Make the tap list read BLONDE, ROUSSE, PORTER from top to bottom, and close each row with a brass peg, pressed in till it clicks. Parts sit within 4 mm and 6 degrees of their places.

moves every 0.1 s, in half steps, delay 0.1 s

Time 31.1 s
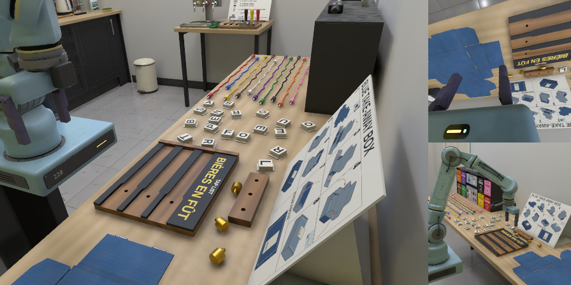C530 R431554373500600500538501593072e392468437

hold
B500504500
B500514500
B500528500
B500540500
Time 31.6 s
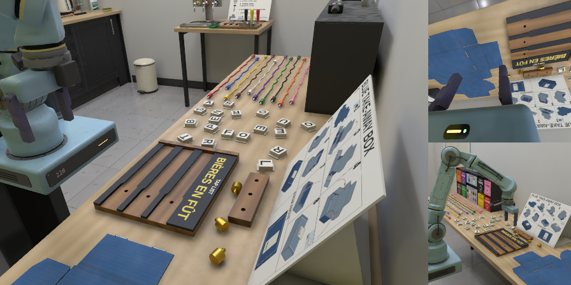C530 R433554379500600500538500593072e394468442

B500550499
B500556499
B500559500
B500558500
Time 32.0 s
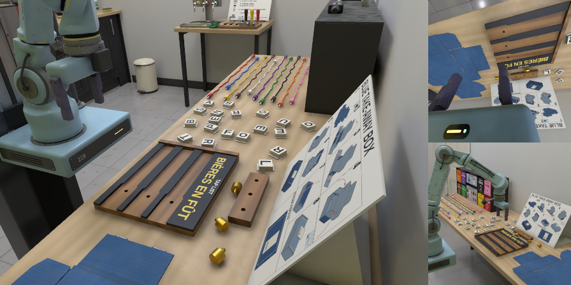C530 R441554398500600500538500593072e401468458

B500553500
B500545500
B500534499
B500522499
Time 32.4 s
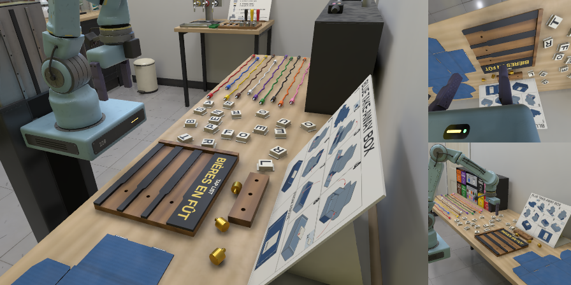C530 R449554418500600499538501593072e409468480

B500509500
hold
hold
hold
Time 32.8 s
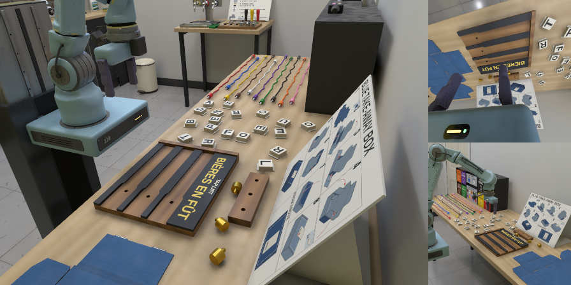C530 R450554421500600499538501593072e412468485

hold
hold
R505510514500508500470
R512522530500516500500
R520536550500524500500
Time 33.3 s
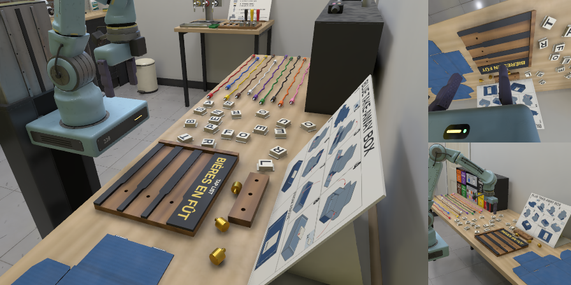C530 R451556423500600500542500591068e412468486

R527546566500532500500
R530550574500536500500
R531550573500538500500
R530550571500538500500
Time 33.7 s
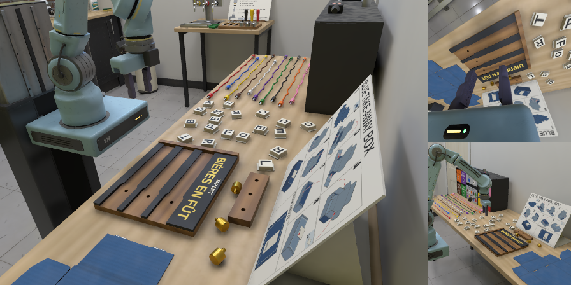C530 R457566438500600499562501578042e415469491

R531550573500536500500
R528550573501536501500
R530552574501538501500
R530550571500538500500e542518540
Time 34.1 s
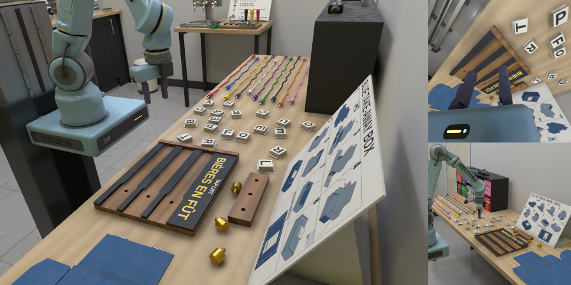C530 R464577454499600500582501558042e422471497

R530550571501536499500e543520545
R531550573501536499500
R530550571500536500500
R530552571500536500500
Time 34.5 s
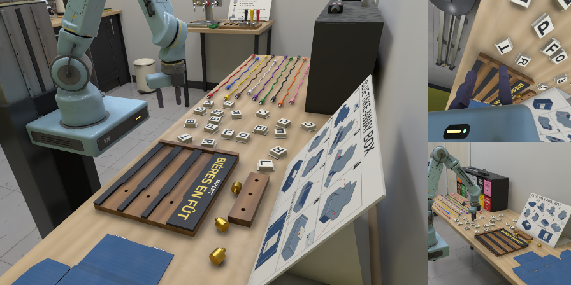C530 R471588469500600500595500532042e432476507

R530554571500538500500
R528554567500536500500
R526554561500534500500
R520550547501528499500
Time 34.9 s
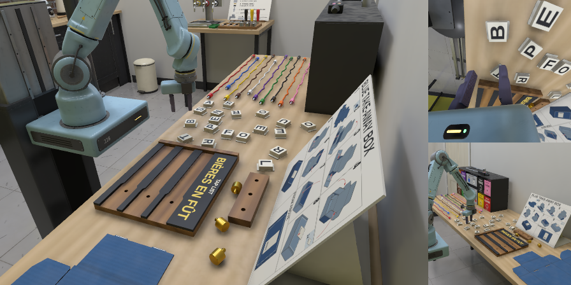C530 R477600485500600500600501505042e442484518

R512540530501520499500
R505524514500512500500
R503512506
hold
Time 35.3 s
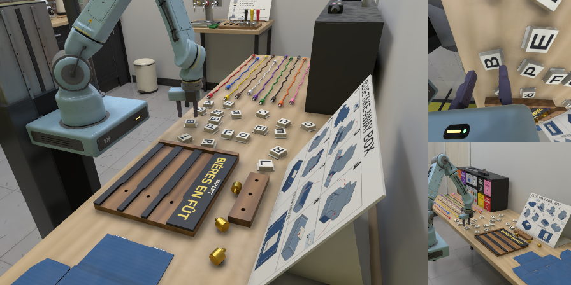C530 R479608490500600500600500492042e446488521

R499500499501500499500
R500500500
hold
hold
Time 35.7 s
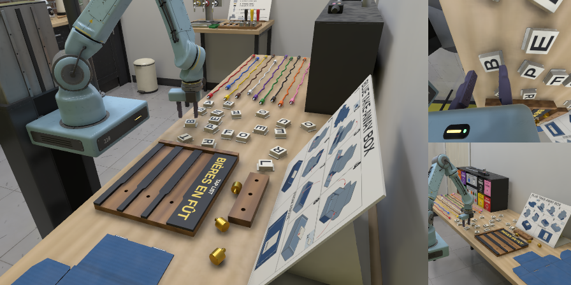C530 R479608490500600500600500491042e446488521

hold
R506514500
R511526500
R508526500
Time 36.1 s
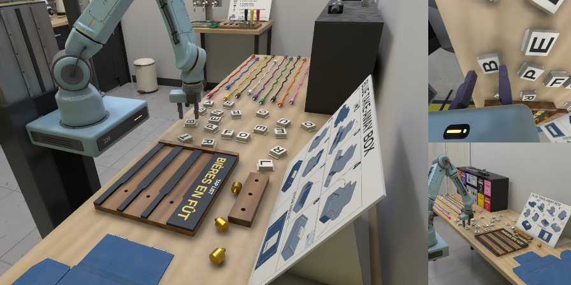C530 R481611490500600500600500491042e448490520

R501520501
hold
R500504500
R500500500
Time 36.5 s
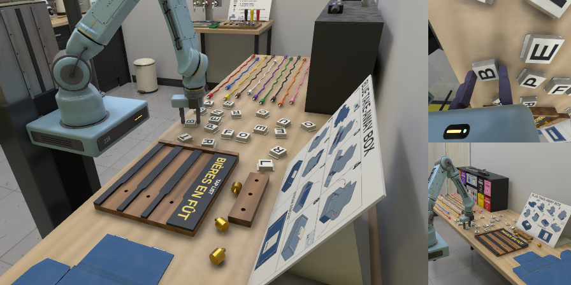C530 R481614490500600500600500491042e450492520

R500500500499500501460
R500500500499500501460
R500500500500500500461
hold
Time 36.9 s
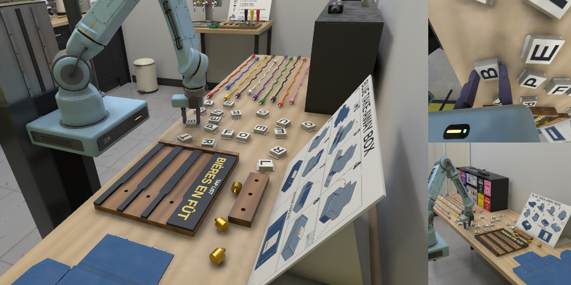C530 R481614491500600500600500491035e451492520

hold
hold
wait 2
R500482500
R500462497500494500500
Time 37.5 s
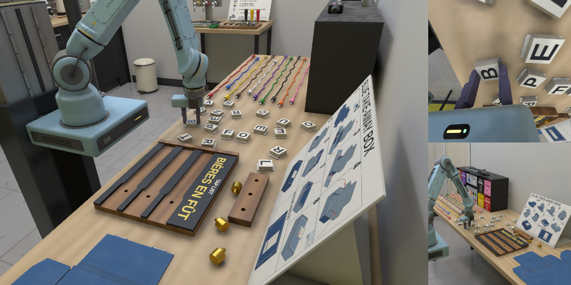C530 R481613490500600500600500491035e450491520

R497452486500480500500
R494456470500468500500
R492466455500464500500
R490478446500462500500
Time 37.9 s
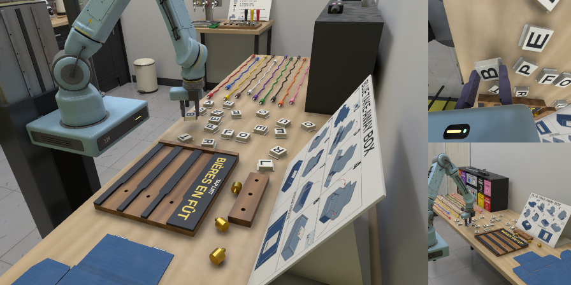C530 R480604486500600500600500509035e443485515

R490488443500462500500
R490492440500464500500
R491494439499464499500
R491498439499462499500
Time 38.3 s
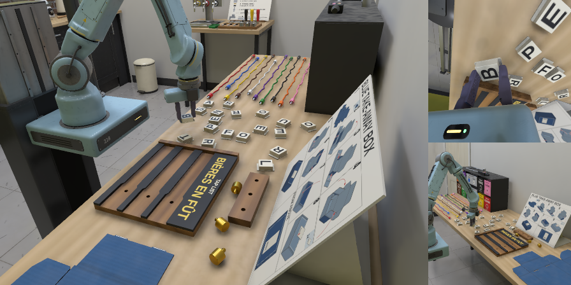C530 R478601475500600500594500533035e443483507

R490500440500462500500
R490500440500462500500
R489500439500462500500
R487500440500464500500
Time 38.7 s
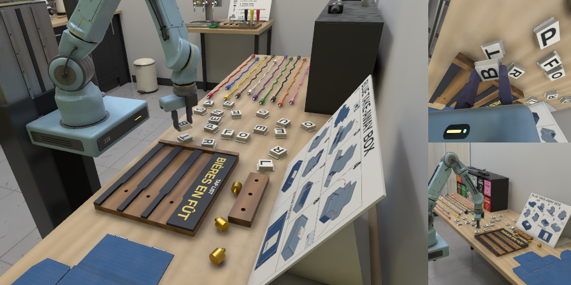C530 R475601460500600500579500562035e442482492

R490500440500464500500
R490500440500462500500
R490500440500462500500
R490500440499464499500
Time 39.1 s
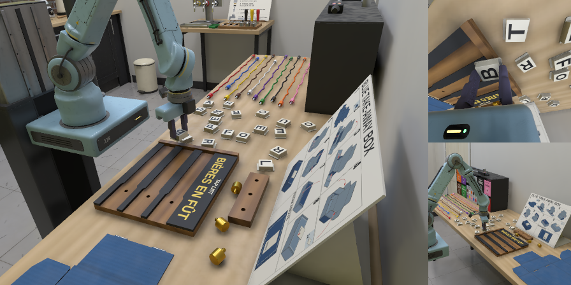C530 R473601448500600500561500579035e441483483

R490500440497462500500
R490498440500462500500
R489498439500462500500e492508457
R489500439500464500500
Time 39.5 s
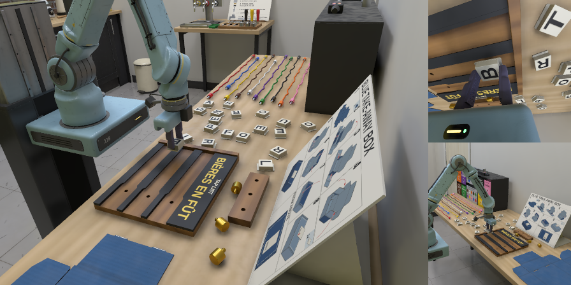C530 R471601435500600500536500593035e439484473

R490500440500462500500
R490500440500462500500
R488500442499464499500
R490500440499464499500
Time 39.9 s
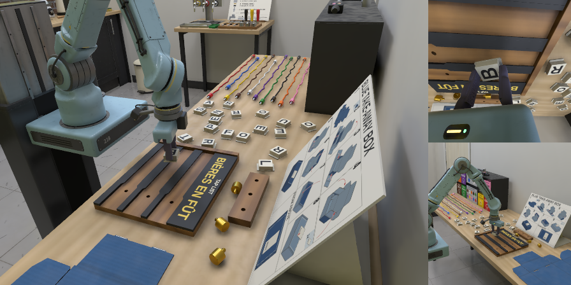C530 R468601420500600500504500600035e436487461

R489500439500462500500
R490500440500462500500
R490500440500462500500
R489500439500462500500
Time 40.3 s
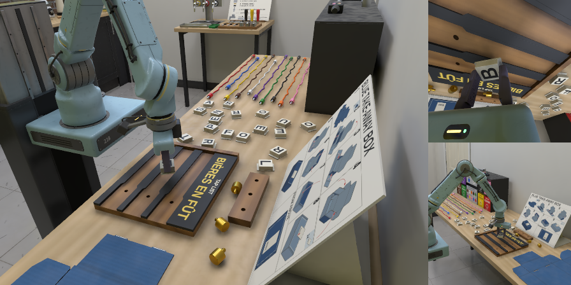C530 R466601407500600500475500597035e432490451

R490500440500462500500
R490498440499462499500
R490500440499464499500
R490500440500464500500
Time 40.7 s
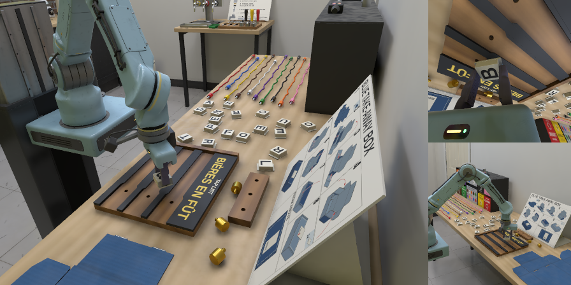C530 R463601394500600500448500586035e428494442

R489502439500462500500
R489502439500462500500
R488504442500462500500
R490506440500462500500
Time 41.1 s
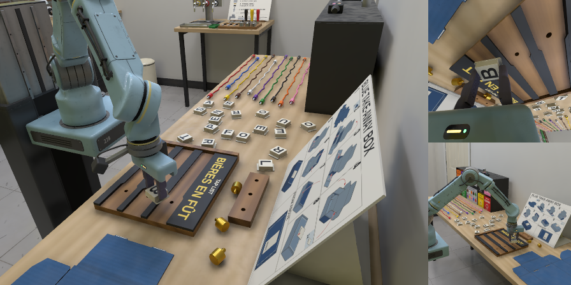C530 R461601382500600500429500570035e425498435

R490510443500464500500
R491514447500466500500
R494518459499472499500
R495520474499478499500
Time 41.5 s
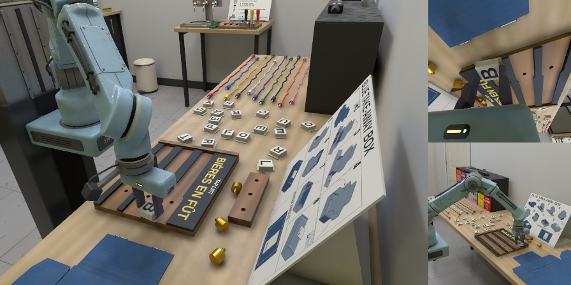C530 R459604369500600500411500545035e421507424

R497516489500486500500
R500508497500494500500
hold
hold
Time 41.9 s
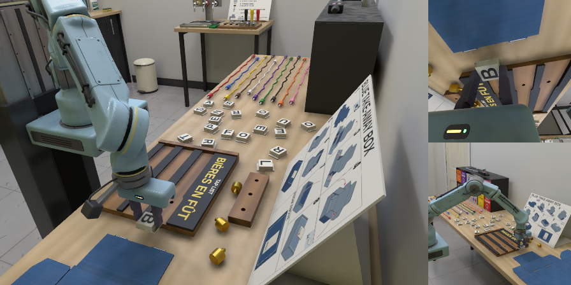C530 R458607366500600500407500537035e421509423

hold
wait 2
R503510503
R503516509
R508514523
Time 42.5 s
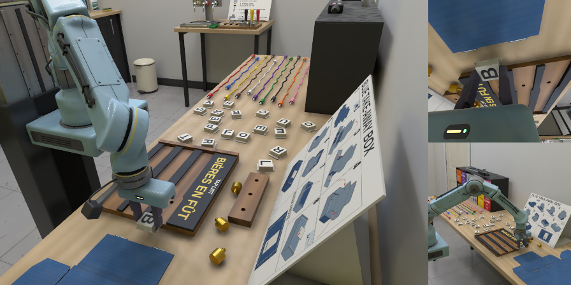C530 R458607367500600500407500537035e421509423

R513506534
R516506540
R515510538
R509506524
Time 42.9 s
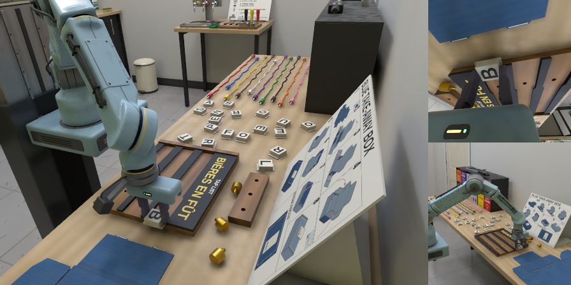C530 R461610374500600500407500538035e423507426

hold
hold
hold
hold
R508506520e515496513
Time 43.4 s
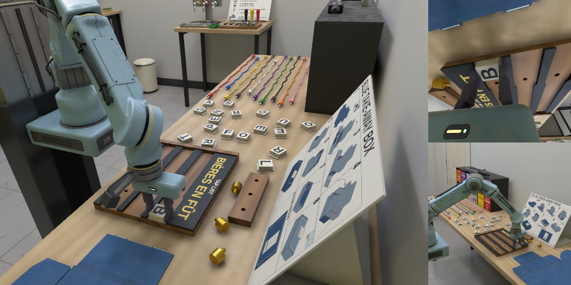C530 R462610376500600500407500537035e424506426

R517504544e521486524
R530504571
R534504587
R538504597
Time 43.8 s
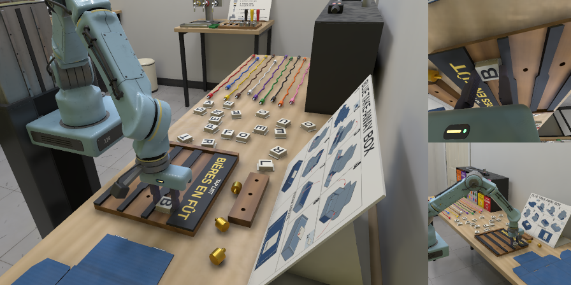C530 R466610385500600500407500537035e427503431

R539504598
R538504597
R538504597
R538504600
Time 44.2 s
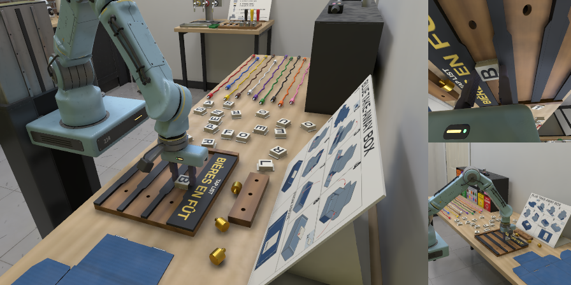C530 R474610405500600500407501537035e433498442

R538504600501500501500
R535504594
R529504583
R519504557
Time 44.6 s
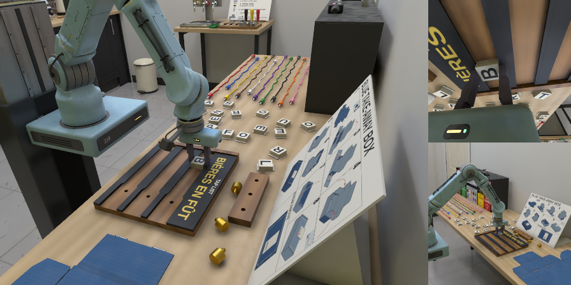C530 R483610426500600500407501538035e440494453

R511504534
R503502514
R498502507501500501510
R497502503501500501507
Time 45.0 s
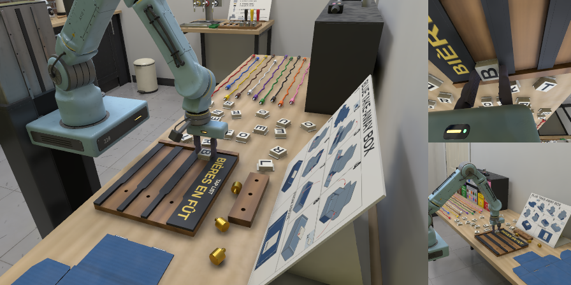C530 R486610434500600500407501538035e442493457

hold
hold
hold
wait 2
R503482500500498500500
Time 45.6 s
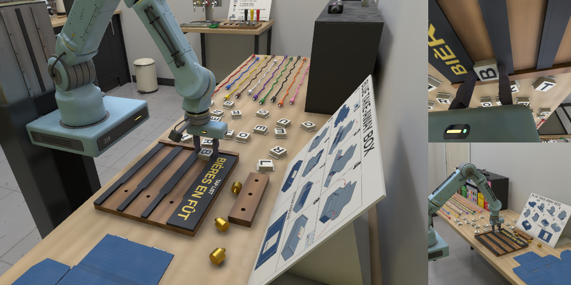C530 R486610434500600500407500538042e442493457

R511466497500496500500
R546468487500490500500
R583480476500482500500e533528496
R602492474500480500500
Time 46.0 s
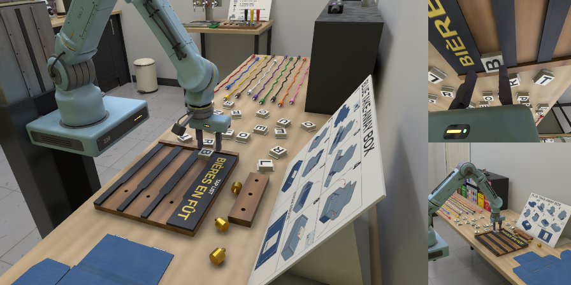C530 R492604432500600500405500532042e444495458

R604496475500480500500
R600504474500480500500
R594510474500480500500
R575516480499484499500
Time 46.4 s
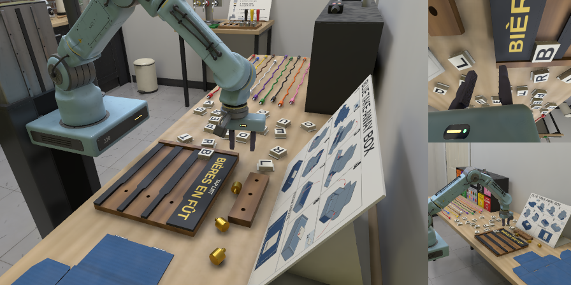C530 R512604427499600500402499519042e452505455

R553520486499488499500
R527516493
R511512497500496500500
hold
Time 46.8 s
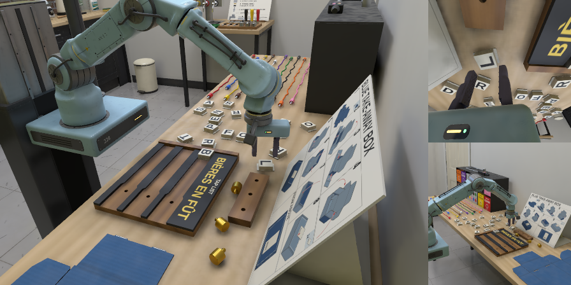C530 R524607424499600500401499510042e459516453

hold
hold
hold
hold
R500514494
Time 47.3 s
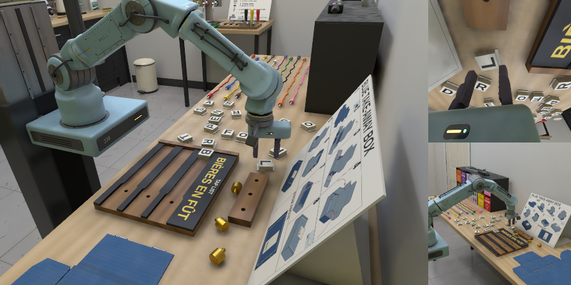C530 R524608424499600500400499509042e460517453

R500526492
R502528493501502499500
R500520497
R500512500
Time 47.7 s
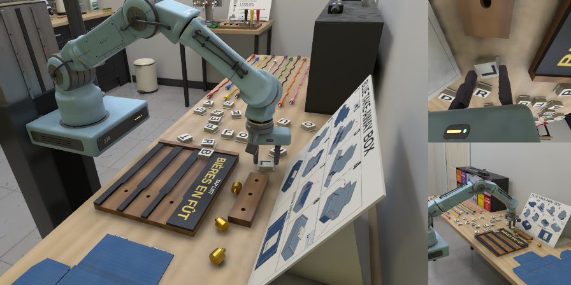C530 R525613422500600501400500510042e460519452

hold
hold
R499500499500500500460
R499500499500500500460
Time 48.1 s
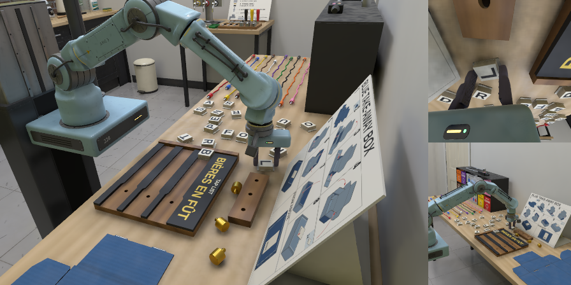C530 R525614423500600501400500510042e461520451

R500500500500500500461
hold
hold
hold
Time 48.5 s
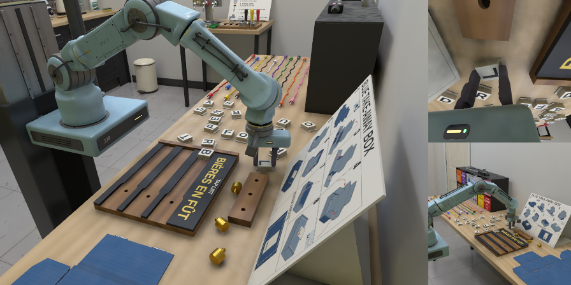C530 R524614422500600501400500510035e461520451

hold
hold
R500478500
R493456496
R469444474499504499500
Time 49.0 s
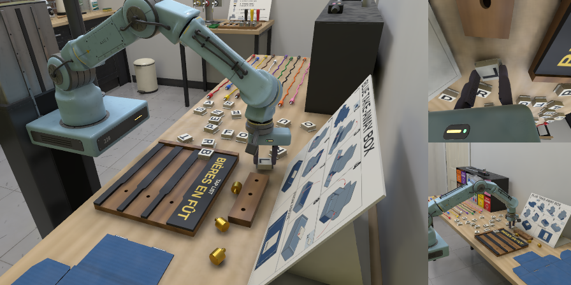C530 R524611422500600501400500510035e460519451

R444448451500508500500
R425464436501510501500
R418484432500510500500
R417496428500510500500
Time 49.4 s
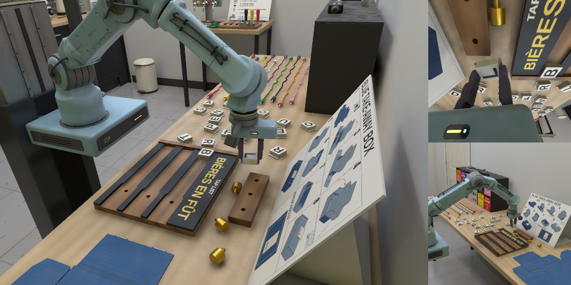C530 R511602412500600500401500516035e452510448

R417498428500510500500
R417500428499510501500
R417500428499510501500
R418500429501510501500
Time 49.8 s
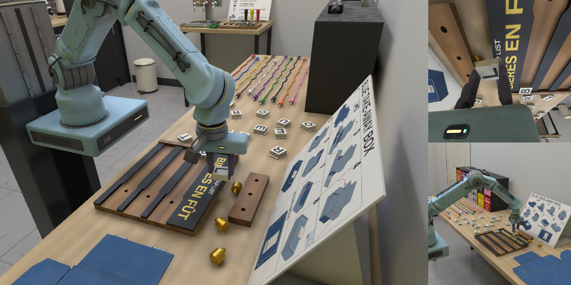C530 R493601396500600500403500523035e441505440

R418500429500510500500
R414500428500510500500
R417500428500510500500e458502468
R421506429500510500500e462508470
